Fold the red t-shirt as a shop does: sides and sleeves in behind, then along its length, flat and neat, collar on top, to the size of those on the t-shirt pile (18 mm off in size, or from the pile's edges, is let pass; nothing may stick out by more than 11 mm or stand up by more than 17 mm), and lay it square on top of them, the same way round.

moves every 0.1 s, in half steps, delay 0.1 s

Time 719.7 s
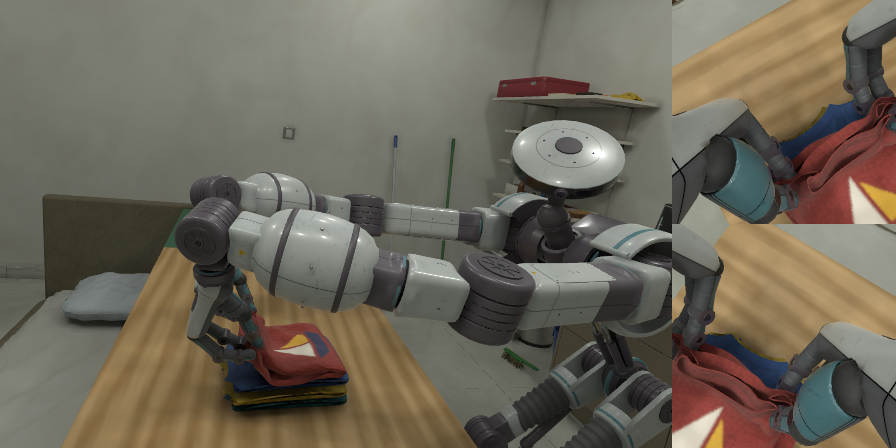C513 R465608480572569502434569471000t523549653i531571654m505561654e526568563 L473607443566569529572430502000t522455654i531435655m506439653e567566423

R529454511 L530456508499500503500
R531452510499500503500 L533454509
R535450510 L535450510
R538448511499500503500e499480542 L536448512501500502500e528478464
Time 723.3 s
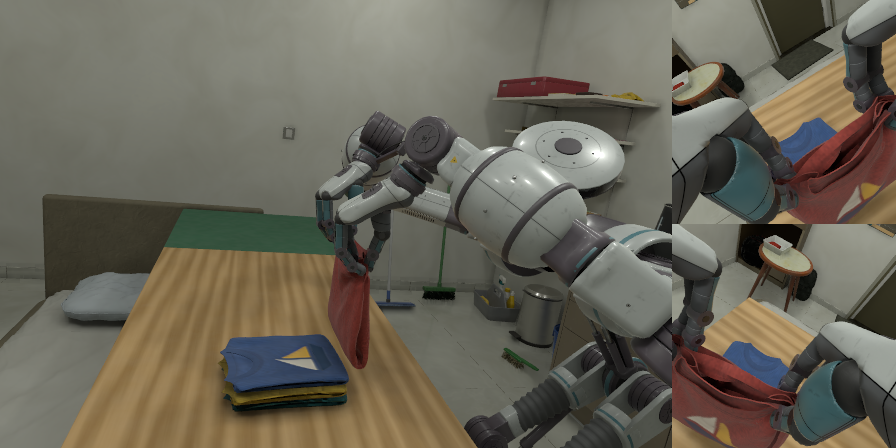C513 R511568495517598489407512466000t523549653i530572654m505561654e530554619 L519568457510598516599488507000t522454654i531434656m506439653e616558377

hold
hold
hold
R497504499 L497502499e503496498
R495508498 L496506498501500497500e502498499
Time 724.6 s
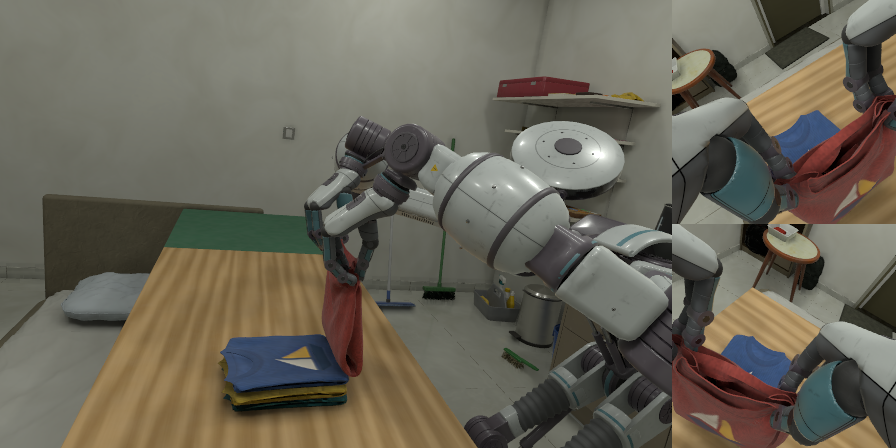C513 R507573494524597491408520466000t523549653i530572654m505561654e528557616 L515573456518597518598480507000t522454654i531434656m506439653e613558379

R474510491505500476500e493498472 L474510494505500476500
R473510492507500475500 L474512494505500476500
R474508491505500476500 L474510491505500476500
R473510492505500476500 L473510490503500477500
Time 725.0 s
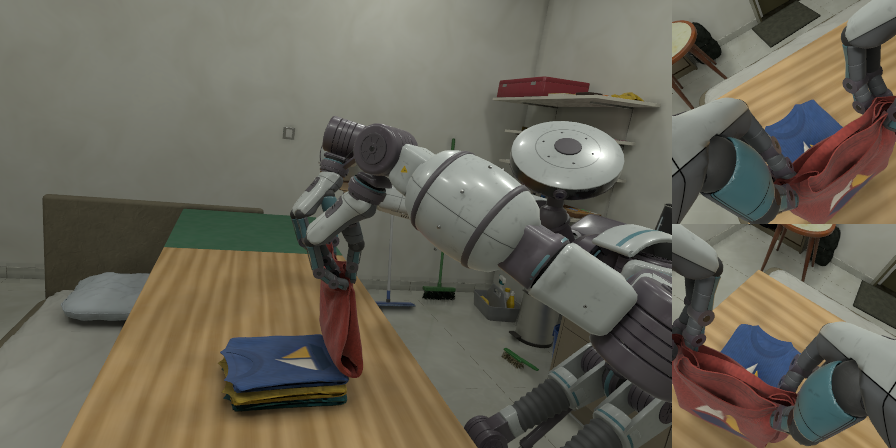C513 R503575492539592494413536467000t523549653i530572654m505561654e527557611 L511575455533592522593465506000t522454654i531434656m506439653e606558383

R471510493504500479500 L472510491502500478500
R472512491504500482500 L471510493503500480500
R473512492505500484500 L471510493504500482500
R473510492505500484500 L473508492503500485500e467496528
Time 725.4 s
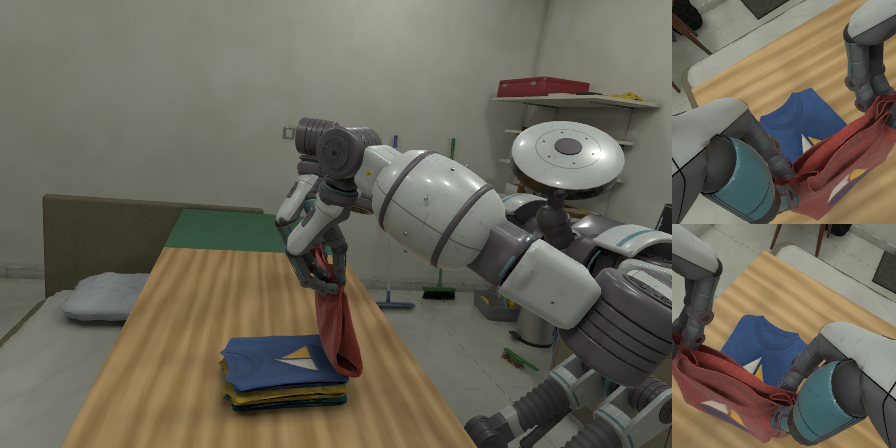C513 R498577491553585497419549468000t523549653i530571654m505561654e526559604 L506577453547585524587450505000t522454654i531435656m506439653e597558389

R474508491504500486500 L474508491502500487500e473492525
R475510493502500487500 L475508493502500487500
R478508494501500490500 L478508494501500490500
R478508494502500492500 L478508494501500490500
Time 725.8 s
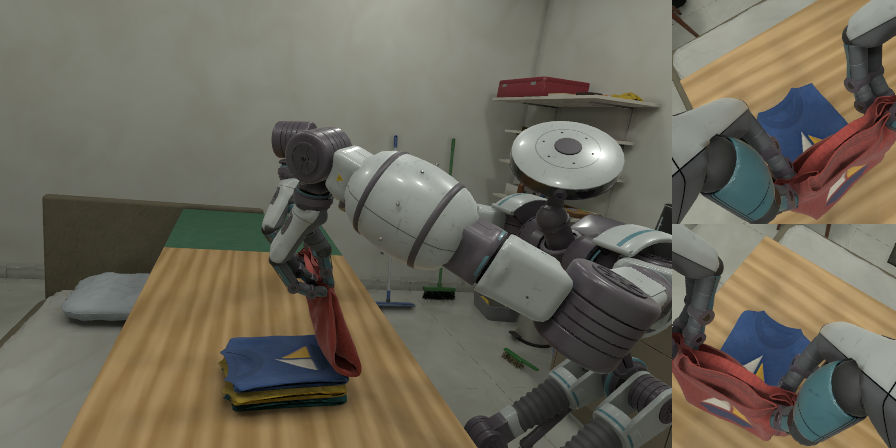C513 R493579489562579499425559469000t523549653i530571654m505561654e525560597 L501579452556579526581441503000t522454654i531435656m506439653e591557395

R481504495503500494500 L481506495501500493500
R485504495503502494500 L484504495501500493500
R488504495502500495500 L489502497
R490502499 L492502498501500497500
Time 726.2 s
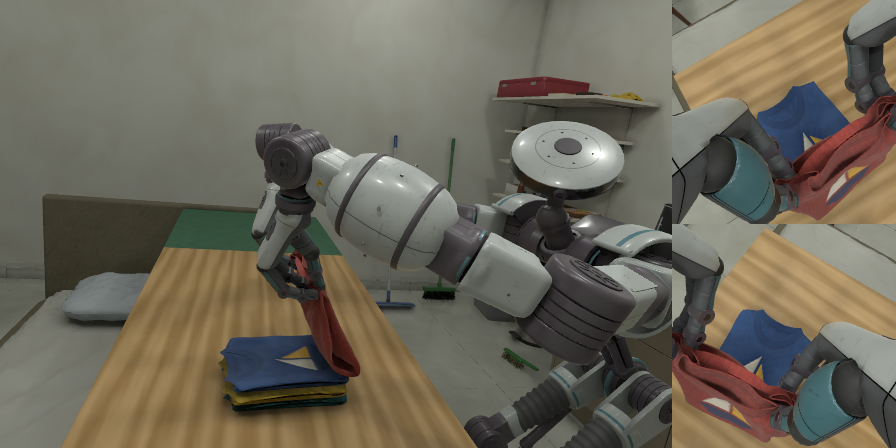C513 R489580488566575500429563470000t523549653i530571654m505561654e524560592 L497580451560575527577437503000t522454654i531435656m506439653e587557399

R494500501499500498500 L495502498
hold
R500500500
hold
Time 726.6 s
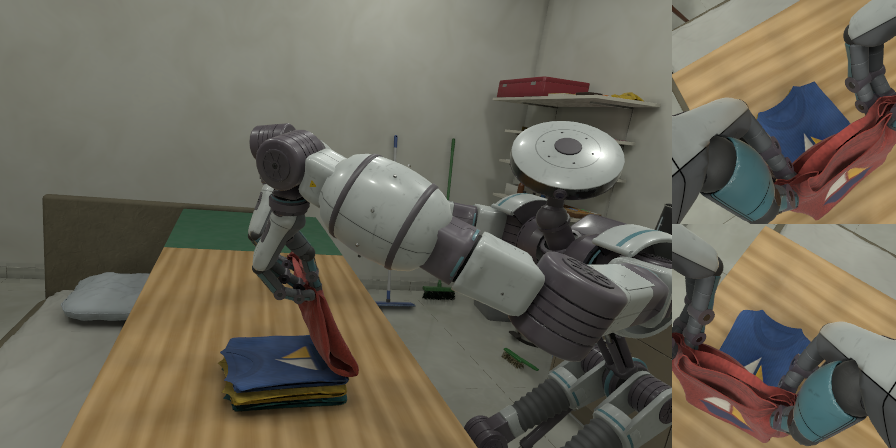C513 R488580488568574500430565470000t523549653i530571654m505561654e524560590 L496580450561574528576436503000t522454654i531435656m506439653e585557400

hold
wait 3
L500500500501500497500
hold
R499500498 L497500499
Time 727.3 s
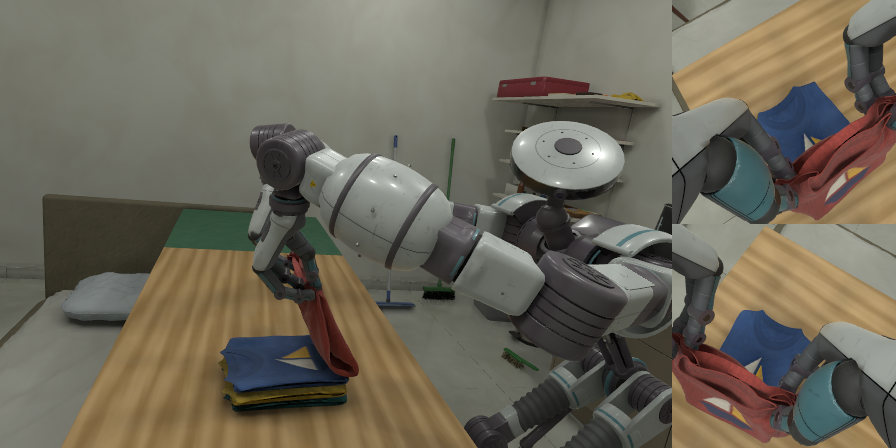C513 R488580488568574500430564470000t523549653i530571654m505561654e524560590 L496580450562574528576435503000t522454654i531435656m506439653e585557400

R496498498502502499500 L493498499500502500500
R492498498 L489498497
R489500497500502500500 L486500496500502500500
R485506495 L484506493
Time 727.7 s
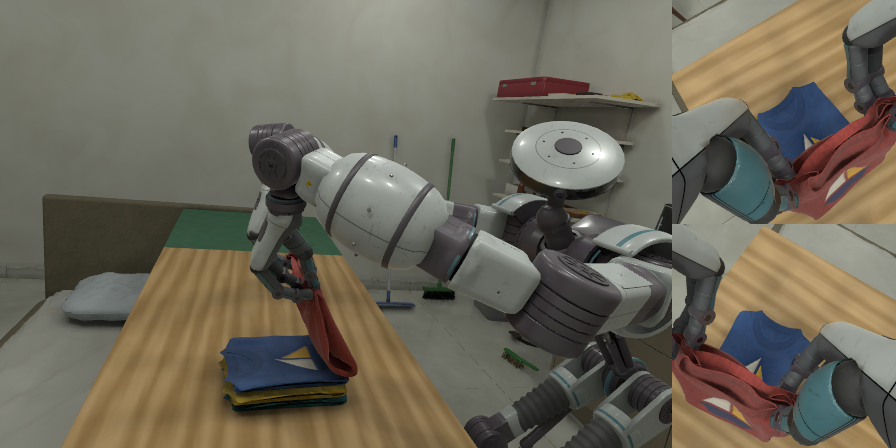C513 R487580488568574500430565471000t523549653i530571654m505561654e524560589 L495580450562573527576435502000t522454654i531435656m506439653e584557402

R483512494 L483512494
R480520493501500497500 L480520493501500497500
R478528494502500495500e501502486 L478526494
R478532494e499506482 L478532494500500496500e487504517
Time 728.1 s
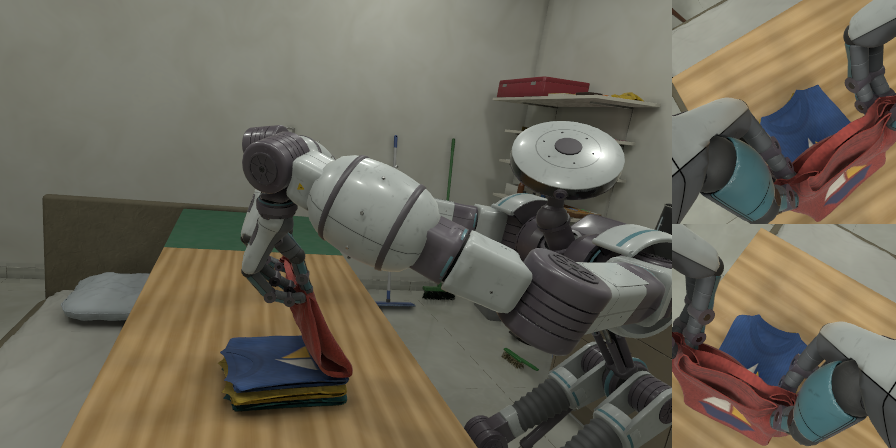C513 R484582486568573500430565471000t523549653i530571654m505561654e524561587 L492582449563573527575434501000t522454654i531435656m506439653e582558404

R478532494501500497500e499510482 L477534492
R480530493501500497500 L478530494501500497500
R478532494 L480532493
R478530494 L480530493
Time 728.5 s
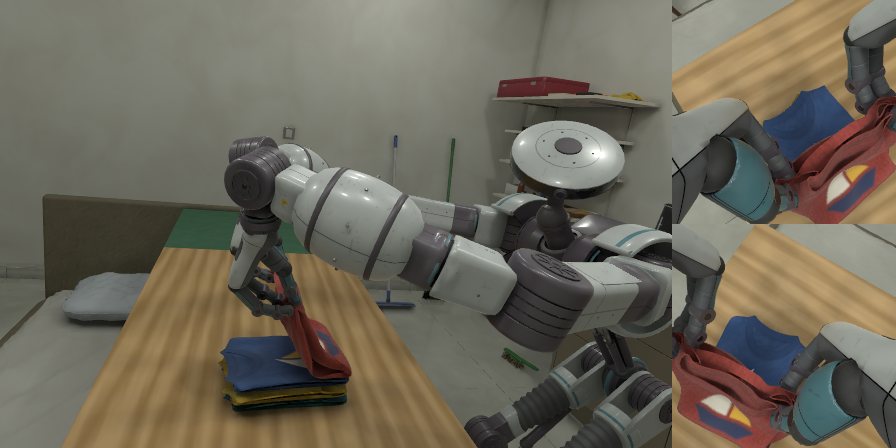C513 R480588485570571500432568472000t523549653i530571654m505561654e524562583 L487589447565571527574432501000t522454654i531435656m506439653e579559408

R480530493500500500500 L481528495499500498500
R483526494 L484526495
R485522495 L485524497
R486520496502500499500 L486522496
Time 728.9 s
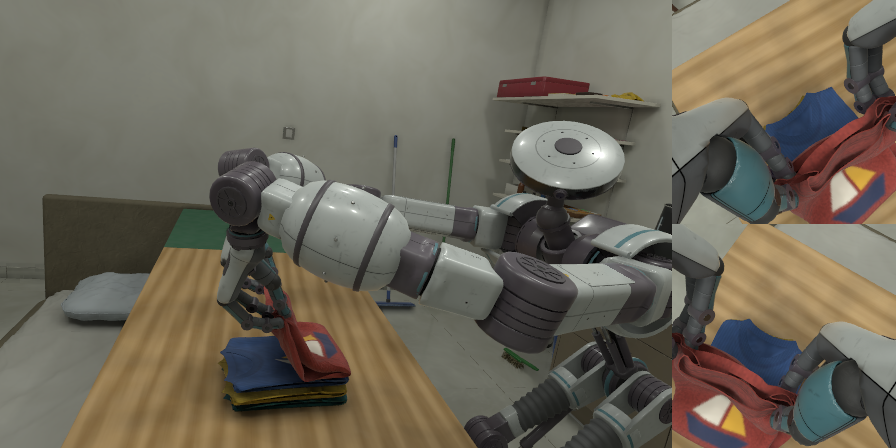C513 R475594484571571500432568472000t523549653i530571654m505561654e524565579 L483594446566570528573431501000t522454654i531435656m506439653e576562411

R489520497 L489518497
R491516496 L491514496500500500500
R493512499 L494512497
R496506500 L496506500
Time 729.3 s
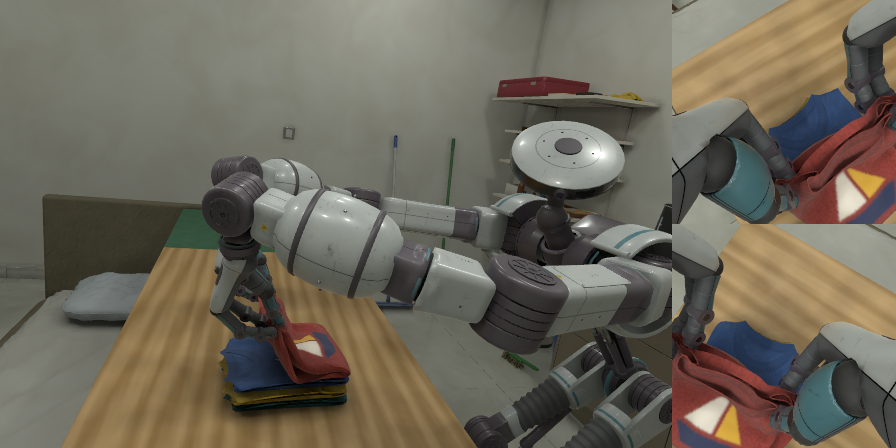C513 R473598483571570501433569472000t523549653i530571654m505561654e524566576 L481598445566570528573431501000t522454654i531435656m506439653e574563413

hold
L500500500
hold
hold
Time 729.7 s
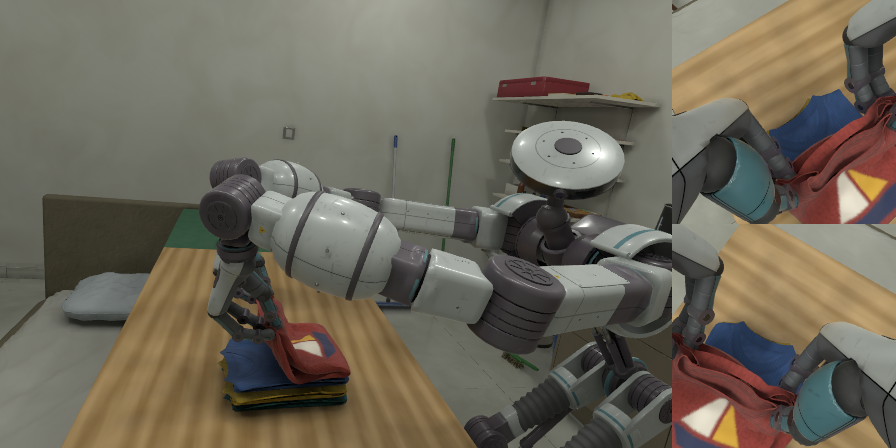C513 R472599483571570501433568472000t523549653i530571654m505561654e524566576 L480599445566570528573431501000t522454654i531435656m506439653e574564413

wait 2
R500500500
hold
R497504499499500498500 L497502499
R495508498 L495506498
R491512496 L492512498
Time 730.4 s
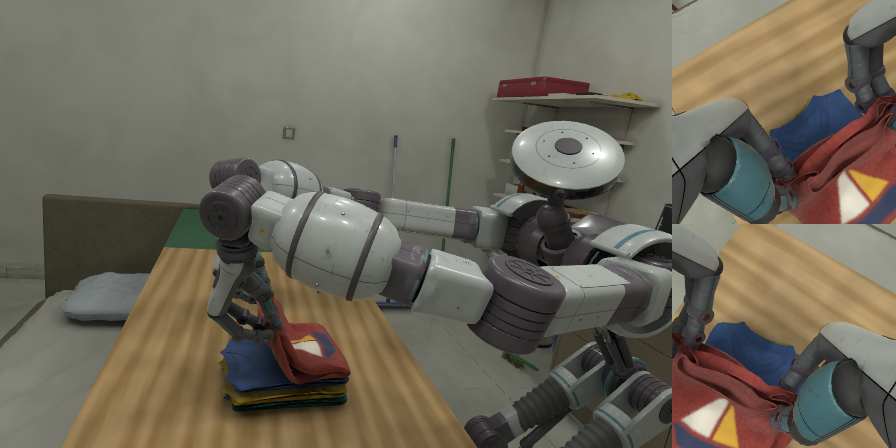C513 R472600483571570500433569472000t523549653i530571654m505561654e524567576 L480600445566570528573432501000t522454654i531435656m506439653e574564413

R488516495 L489518497
R487522494 L486522496501500497500
R485524495 L484524495
R484528495502498499500 L484528495
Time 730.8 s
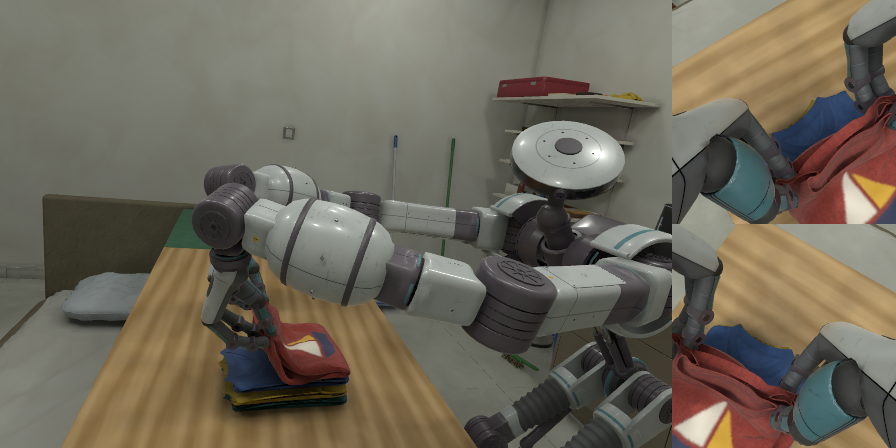C513 R470603482572570501433569472000t523549653i530571654m505561654e524568573 L478603444566569528572431501000t522454654i531435656m506439653e572565416

R480530497501498497500 L483530494500498500500
R483534494 L484534495
R483534494 L484534495501498497500
R482536496502500499500 L484534495e485506527
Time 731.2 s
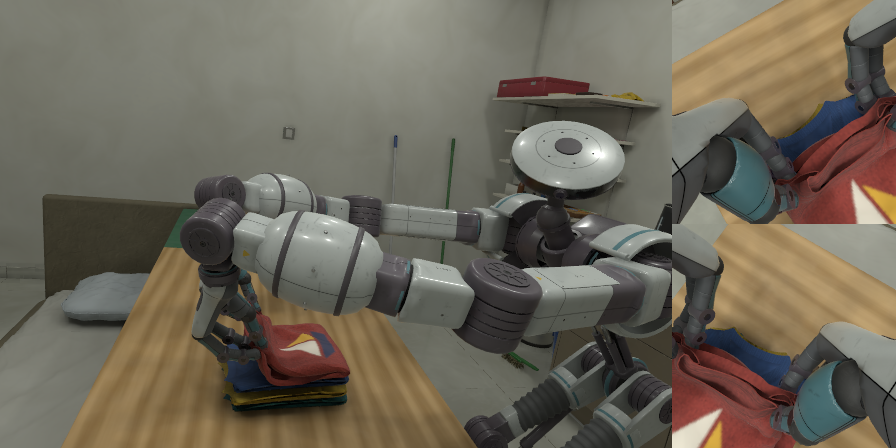C513 R466609481573569501434570471000t523549653i530571654m505561654e525570568 L474610443566569529572430501000t522454654i531435656m506439653e569567420

R484534495501498497500 L485532497499500498500e485502527
R485532495501498497500 L486530496499500498500
R487528494 L486530496
R486526496502500499500 L486526496501500497500
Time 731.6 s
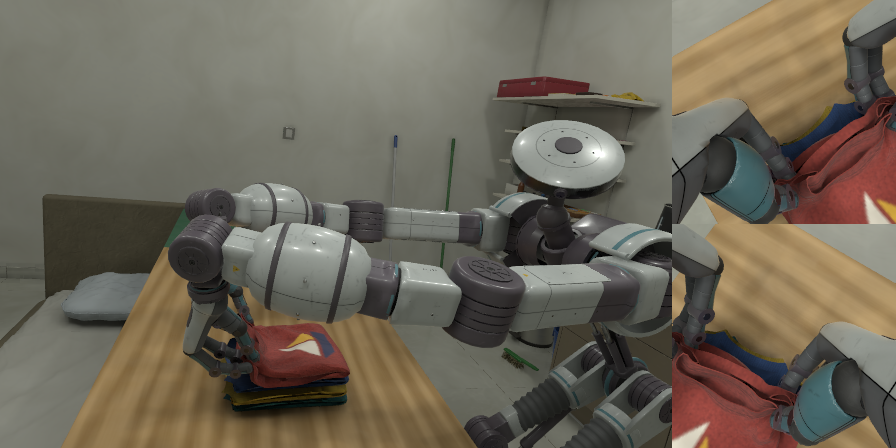C513 R463616480574567502436571471000t523549653i530571654m505561654e526572561 L471616442568567529570429502000t522454654i531435656m506439653e566569426

R487522498 L489524497
R492518498 L490520499
R495514498500500500500 L494514497
R496510498 L497508499
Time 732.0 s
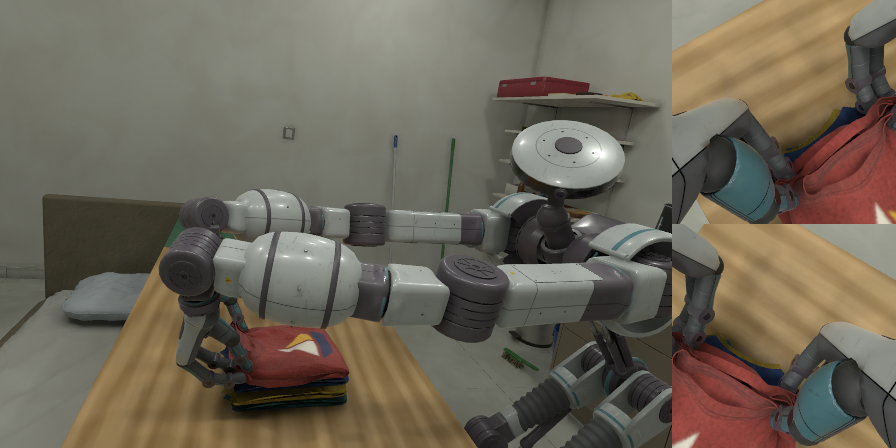C513 R461620479574567503436572471000t523549653i530571654m505560654e527572555 L469621442568566530569428501000t522455654i531435656m506439653e562570432

hold
L497506499499500498500
L497504499
R498506501
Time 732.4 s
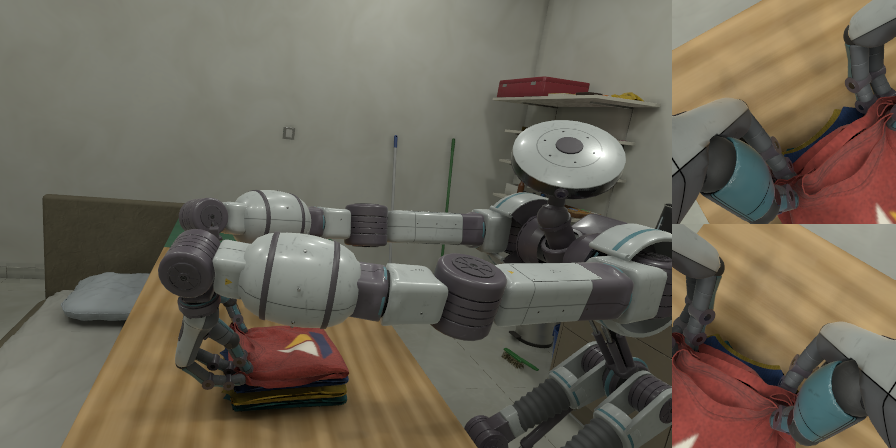C513 R460621479574567503436572471000t523549653i530571654m505560654e528572553 L469621442569566530569428502000t522455654i531435656m506439653e562570434

hold
hold
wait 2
R500496500t503534485i499480492m502491495 L500492500t504464484i497525488m501509495
R503486501t501519491i500490495m500502498 L503484501499500503500t502478491i498512494m500498499
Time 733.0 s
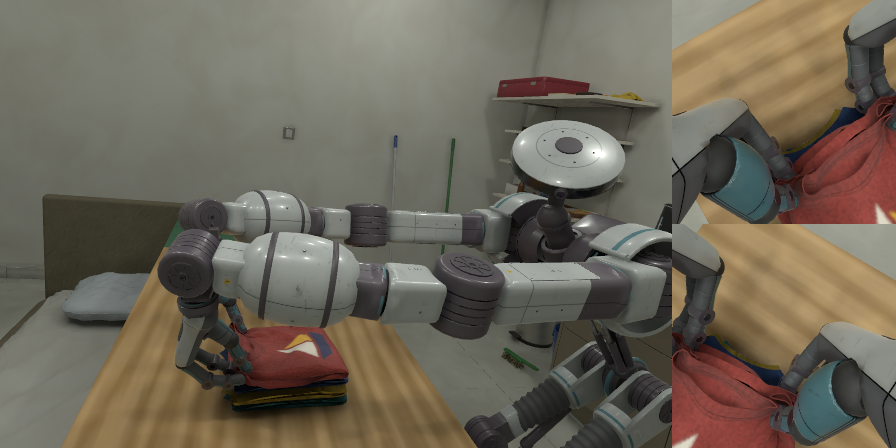C513 R460621479574567503436572471000t523549653i530571654m505560654e528572553 L469621442569566530569428502000t522455654i531435656m506439653e561570435

R503484501t499494499i500507500m501513499 L503484501t500504498i499490499m499481501
R503486501499500503500t498476501i501517501m500527501 L504488500499500503500t499520500i499478500m499476502
R503492501t498473501i500518501m501525501 L501492502500500504500t500524501i499479500m500481501
R501494502498500505500m501518500 L500494500500500504500i499483499m500486500
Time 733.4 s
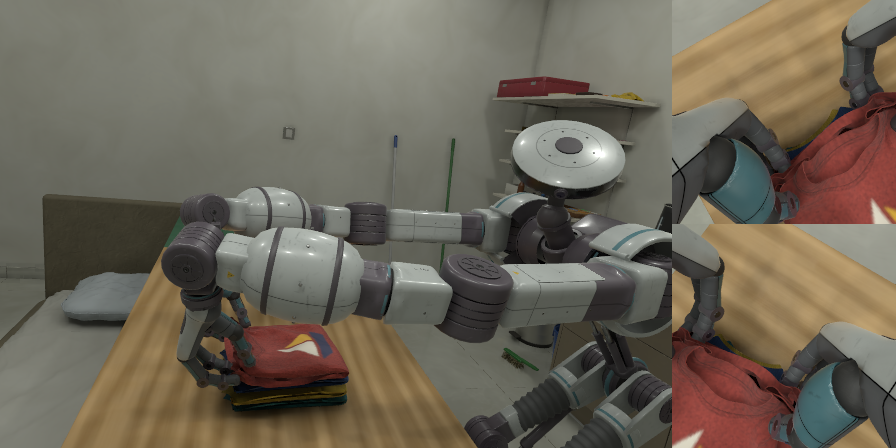C513 R461618479574568503436571471026t522536653i530584655m506580654e527572555 L469618442568568529570429502026t522465653i530419655m506419654e563570431

R499496498498500505500t500494500i500504500m500512501 L499496498500500504500t500506500i500491499
R497498499498500505500m500509501e495492524 L496496498498500505500t500501500i500493500m500496500
R495498498498500508500i500499500m500507501e493494525 L495496498498500508500t500499500
R494496497498500508500t500501500 L493496499499500510500
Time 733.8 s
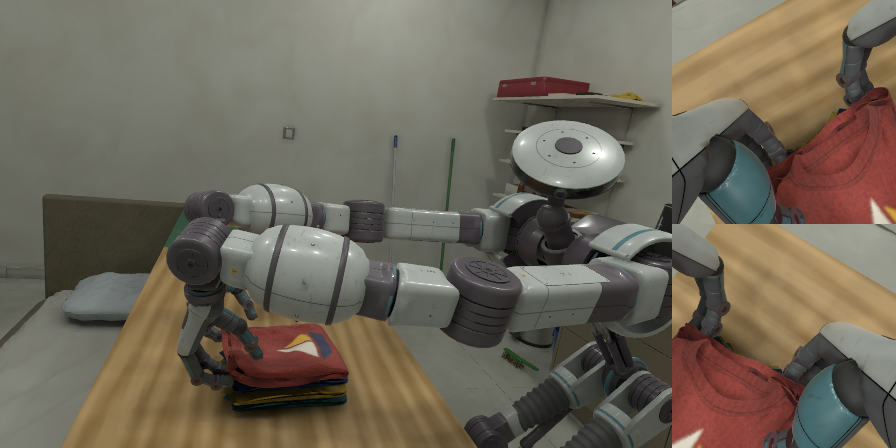C513 R460617479571571502433568471047t521524654i530591655m506592653e526571560 L469617442565571528573432502046t521476653i530409654m506409654e565570427

R492496498496500509500m500503501 L492496498499498510500
R491494496497500511500m500497501 L489496497498500513500i501500500
R489494497496500514500m500495500 L489496497498500513500i500502500
R489492497496500514500 L489494497496500514500
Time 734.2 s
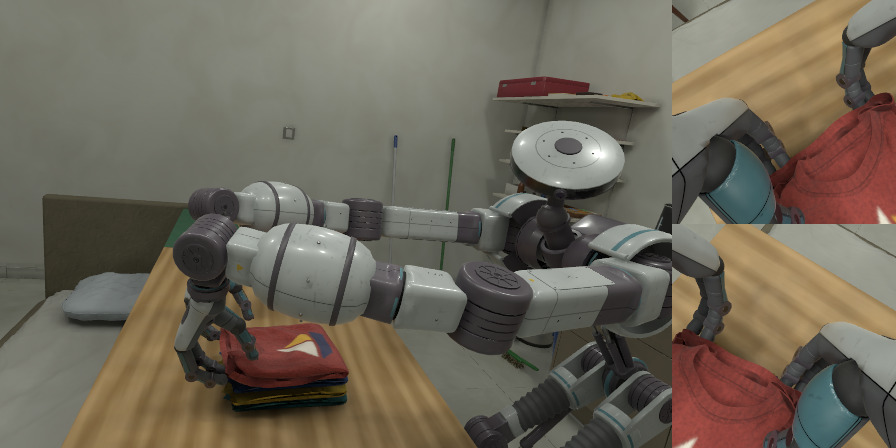C513 R458616479565576501428562469047t521525654i530591655m506594655e525571564 L467616441559576527578438503047t522475653i530407654m506409654e567570423

R487492498496502514500 L489494497497500515500i500502500e515496473
R486492496497502515500 L487490498497500515500e516492475
R486490496497500515500 L485488495499500514500
R484488495496500514500 L484486495499500514500
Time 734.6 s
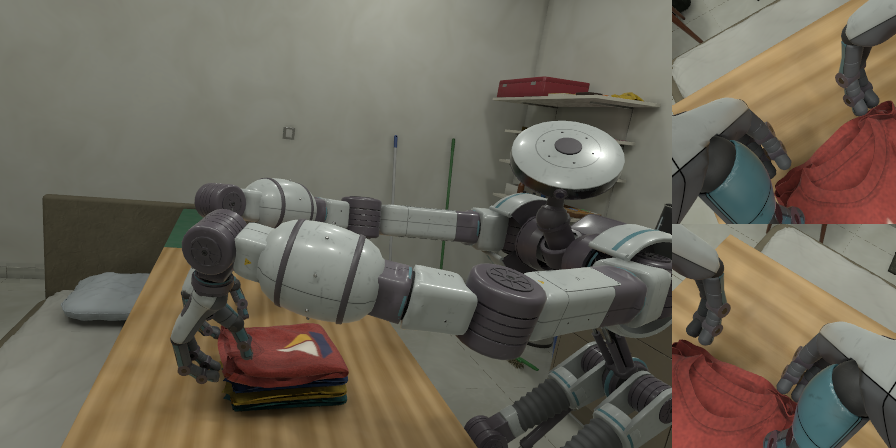C513 R455615478557582499422554468046t521525654i530591655m506592654e525570568 L464615440551582525584446505046t522475653i530409654m506409654e570569418

R485480497496500514500 L486480496497500515500
R489476497496500514500 L489476497496498514500
R495482498 L494482497
L497492499499500503500
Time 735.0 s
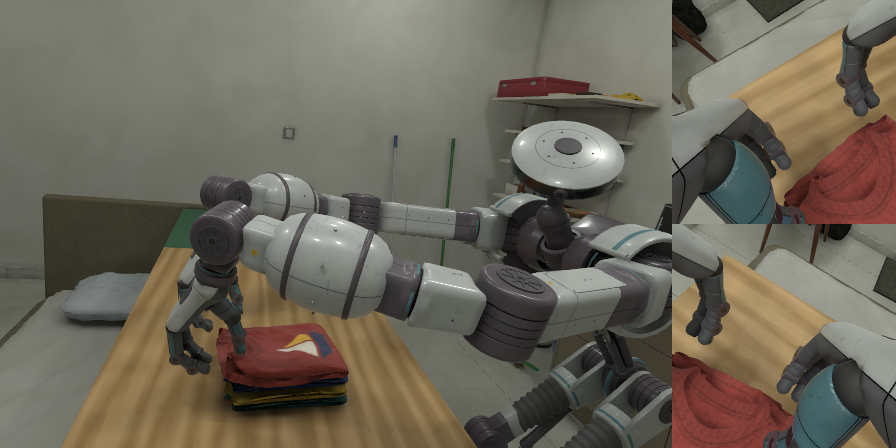C513 R452611477549587497417545467046t521525654i530591655m506592654e524569572 L461611439543587524589455506046t522475653i530409654m506409654e573568415

hold
R499502498500500500500
R500498500 L500500500
R502486503 L504490500501500502500
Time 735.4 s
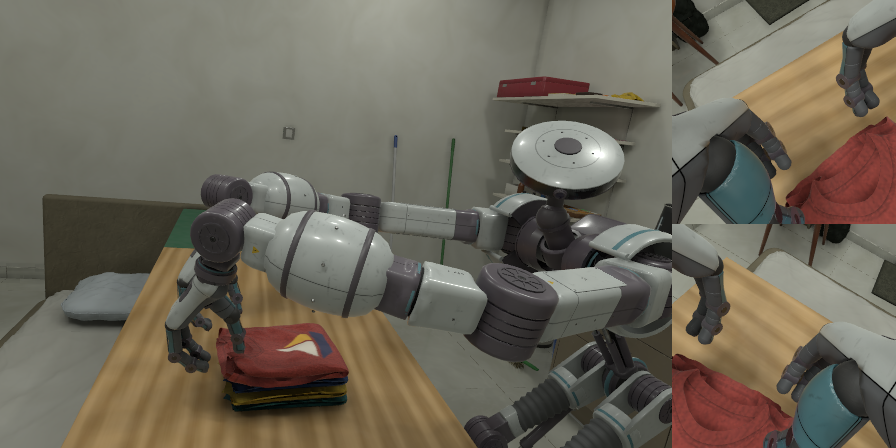C513 R452611477549587497417545467046t521525654i530591655m506592654e524569572 L460611439543587523589455506046t522475653i530409654m506409654e573567414

R504476507499500503500 L506478499
R505464509 L510464497499498503500
R509454511500498504500e501476522 L513454495498498504500
R512444514498498505500e500472528 L519444494498498505500
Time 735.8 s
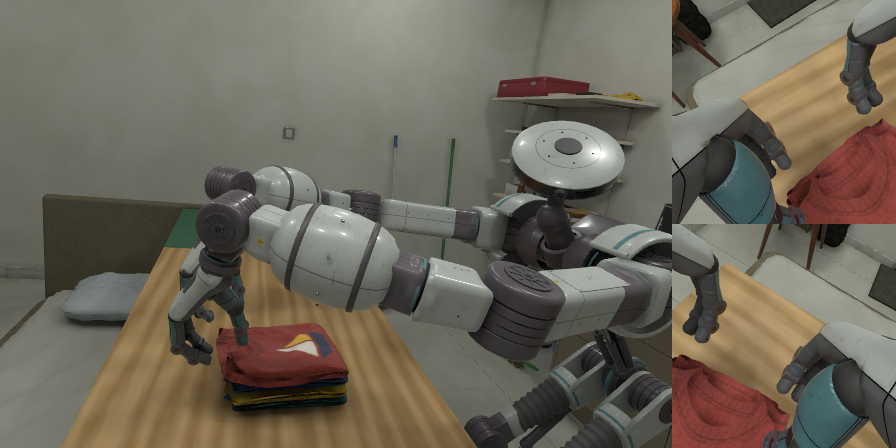C513 R453606478547588496416543467046t521525654i530591655m506592654e524567574 L462606439541588524590457507046t522475653i530409654m506409654e574566413

R516440516498498505500e501472534 L524438493500498504500
R517436522498498505500e501472538 L530434492498498505500
R523436524498498505500e500472541 L535436494498498505500e530472464
R527434528498498505500e502472547 L540434493498498505500e537470463
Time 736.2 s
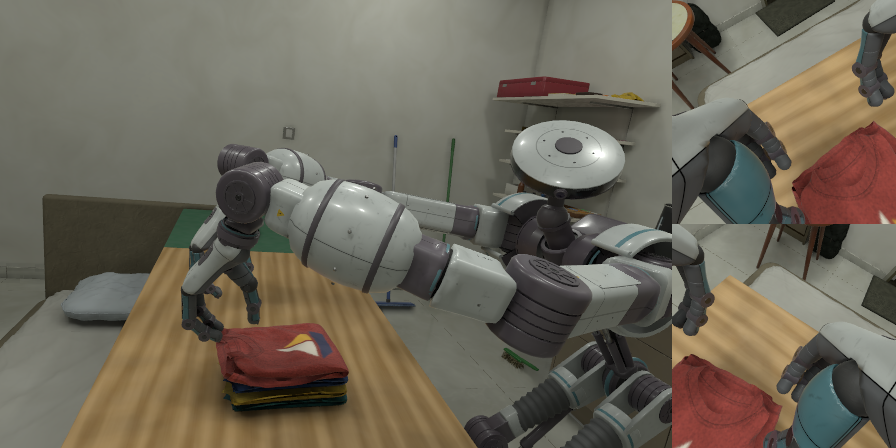C513 R456593482543590496415539465046t521525654i530591655m506592654e524561581 L467593438537590523591460509046t522475653i530409654m506409654e579561407

R533432530498498505500 L544434493500498504500e543472462
R537436532498498504500 L551436492500498504500
R539442533499496503500 L553442493500498504500
R541450532499496503500 L554452494500498504500
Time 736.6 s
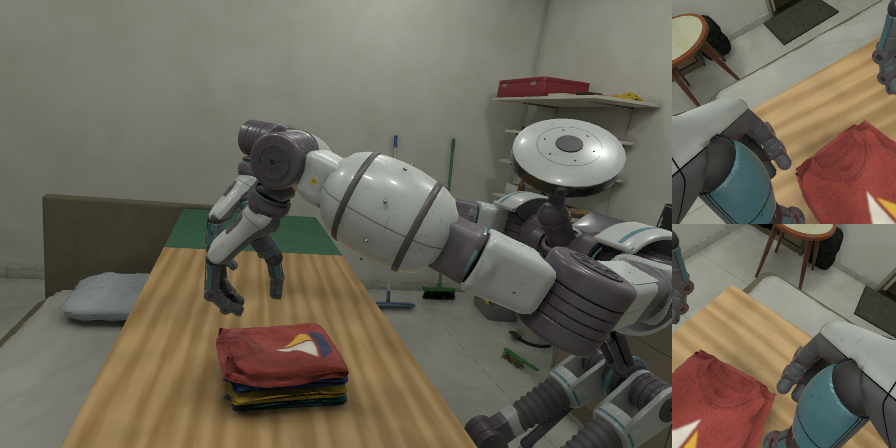C513 R463580488539592495414535463046t521525654i530591655m506592654e525555591 L476580436533592523593464510046t522475653i530409654m506409654e587555399

R537452529499498503500 L551454496499498503500
R536462528499498503500 L548460496499498503500
R534468524 L545466498
R528476521 L536476498
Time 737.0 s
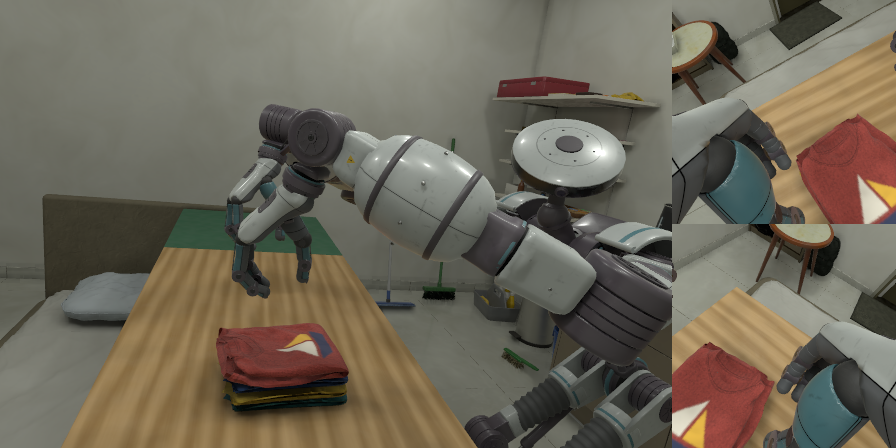C513 R470571494537593496413532462046t521525654i530591655m506592654e526553600 L486571435529593522594468512046t522475653i530409654m506409654e596553392

R520482514500500500500 L525484500500500500500e517490486
R509492508e503496514 L513494499
hold
hold
